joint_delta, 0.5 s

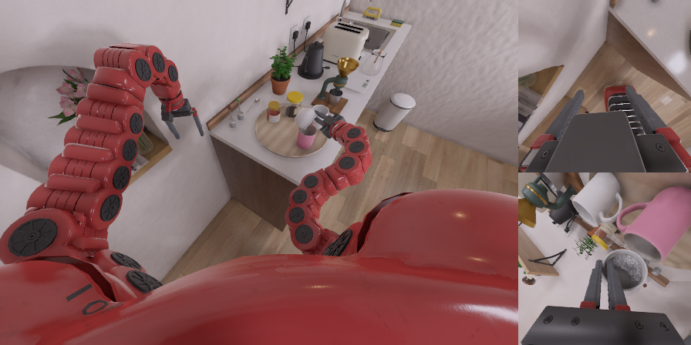R joints 51 6 -30 30 2 -33 -99, 683 -346 169, 93 17 -31, -33 75 -58, 9. L joints 50 35 -32 5 14 -38 19, 655 169 177, 0 0 -100, 0 -100 0, 80. Torso joints 728. Camera 152 -12 668, 50 -9 -86, -17 -98 0

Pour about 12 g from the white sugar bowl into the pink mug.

R523491499497549507499491
